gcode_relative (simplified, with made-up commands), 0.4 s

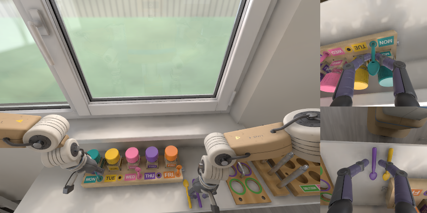R 311 -151 28, 0 -1 -100, -10 99 0, 22, tips 0 -20 146, 0 19 146. L 354 286 100, 23 -1 -97, 8 100 1, 5, tips 0 10 145, 0 -12 146. Base. Camera 106 5 653, 79 4 -61, 5 -100 0

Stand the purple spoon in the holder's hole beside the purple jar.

T1 G91 G1 X-0.1 Y-0.6 Z-9.2 A0.0 B0.0 C0.0 S22.0
T2 G91 G1 X0.1 Y-0.5 Z-0.4 A0.0 B0.2 C0.0 S0.0
